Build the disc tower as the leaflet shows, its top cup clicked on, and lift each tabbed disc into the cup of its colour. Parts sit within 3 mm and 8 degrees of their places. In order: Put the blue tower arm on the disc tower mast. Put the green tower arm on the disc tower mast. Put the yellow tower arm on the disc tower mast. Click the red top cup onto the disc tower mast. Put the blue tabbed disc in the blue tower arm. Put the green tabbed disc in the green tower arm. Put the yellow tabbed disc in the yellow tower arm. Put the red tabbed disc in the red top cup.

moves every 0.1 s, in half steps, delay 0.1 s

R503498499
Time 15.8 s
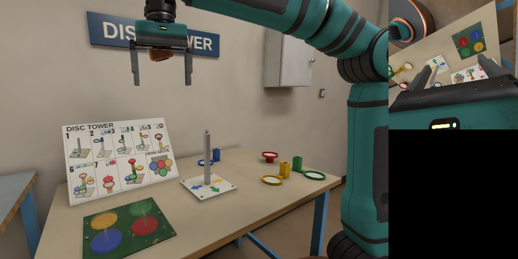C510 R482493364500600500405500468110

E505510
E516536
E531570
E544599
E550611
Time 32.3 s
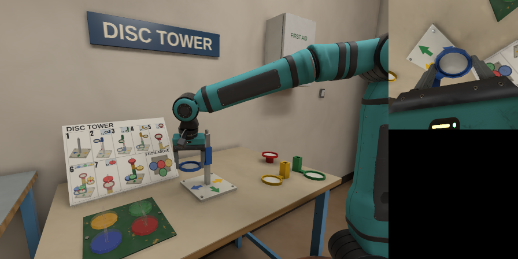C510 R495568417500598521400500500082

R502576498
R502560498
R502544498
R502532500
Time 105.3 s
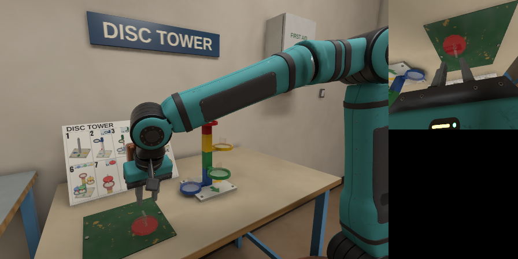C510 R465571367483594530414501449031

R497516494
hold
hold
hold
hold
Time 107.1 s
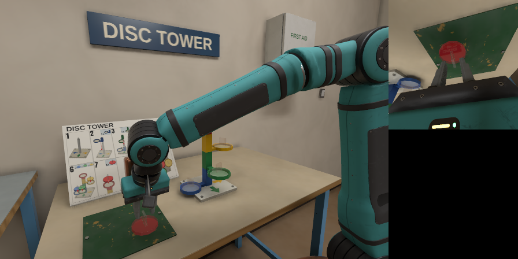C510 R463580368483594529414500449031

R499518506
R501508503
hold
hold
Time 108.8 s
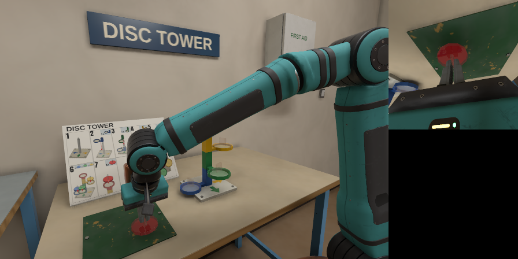C510 R462585370483594529414500450005

R527402530500496500500
R539376544500494500500
R548356557500492500500
R556344565500492500500
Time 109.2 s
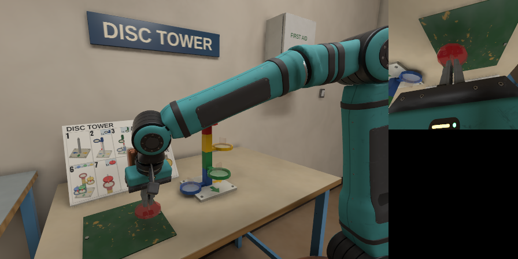C510 R465572373482594529415500448005

R561340569500492500500
R565342573502492501500
R567344576502492501500
R572348580502490501500
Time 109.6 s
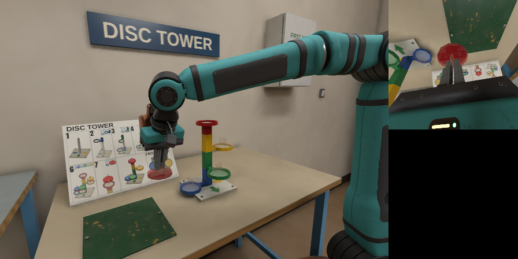C510 R474548384481594527417500444005

R577354585501490498500
R586366593501490498500
R594380599501492498500
R603404609502492501500
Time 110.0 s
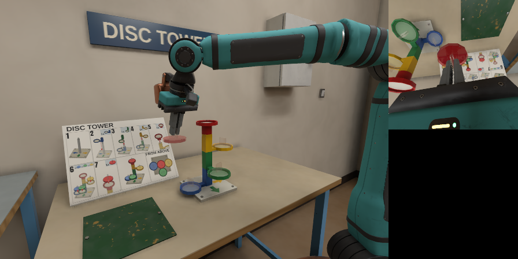C510 R485526397479594526420500440005

R608430615502492501500
R603460612502490501500
R589484600501488498500
R568502581501488498500
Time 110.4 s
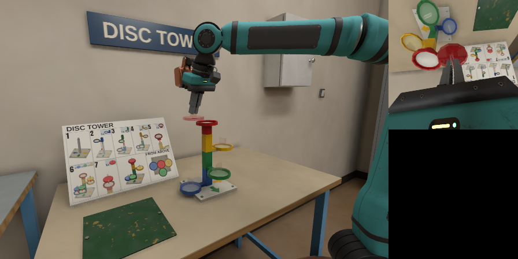C510 R501513414478594525423499436005

R551514563501488498500
R535520545
R524520530501494501500
R512514517501496501500
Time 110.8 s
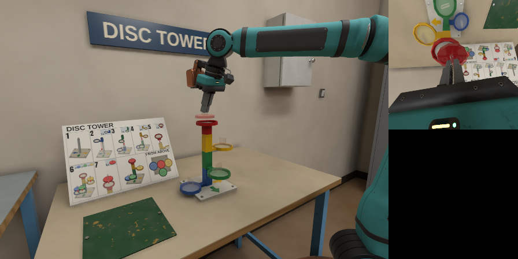C510 R510515425477594524428500431005

hold
hold
hold
hold
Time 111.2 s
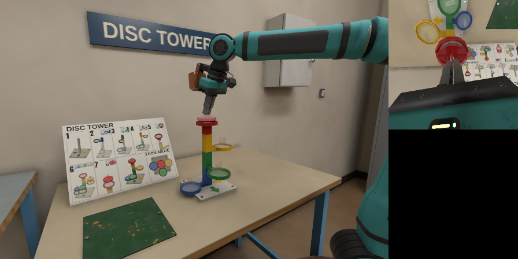C510 R511517428476594524429500430005

hold
R501502499
R503506500
R503510500
R503512497
R503512497
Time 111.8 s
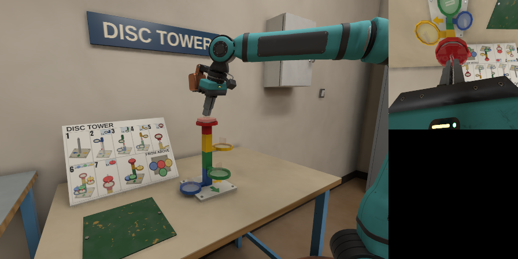C510 R511518428476594524429500430005

R503512497
hold
hold
R501500499
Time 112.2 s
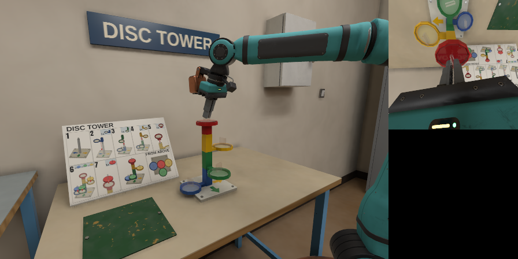C510 R511520428476594524429500430005

R501498499
hold
hold
R501498499500500500513
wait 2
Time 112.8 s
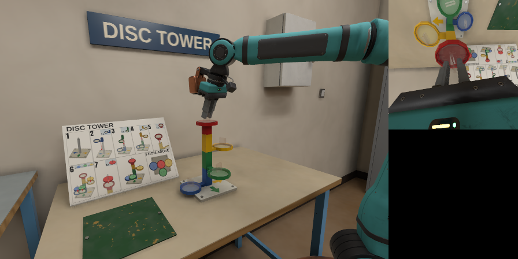C510 R511520428476594524429500430018

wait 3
R508484489500500500540
R518468479500500500540
R542450469500500500540
R566442464500500500540
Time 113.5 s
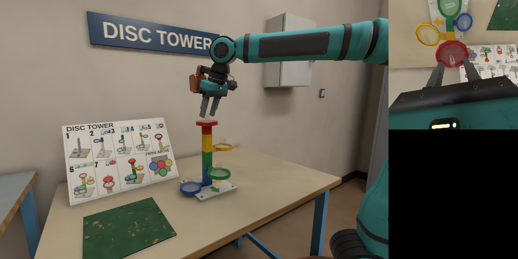C510 R513518426476594524429500430057

R589438461500500500540
R599438460500500500525
R587448465
R568462474
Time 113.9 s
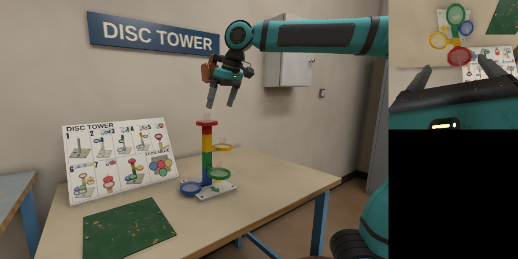C510 R525509421476594524429500430110

R539478486
R520488491
hold
hold
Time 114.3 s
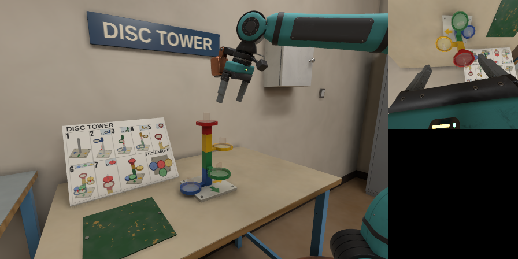C510 R532505418476594524429500430110

hold
hold
hold
R500500497
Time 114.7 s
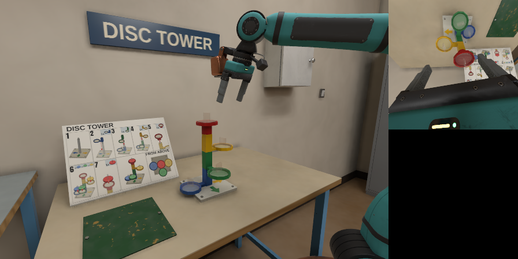C510 R532505418476594524429500430110

hold
hold
R500498497
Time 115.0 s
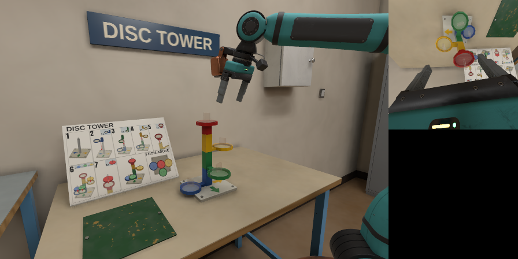C510 R532505418476594524429500430110

done
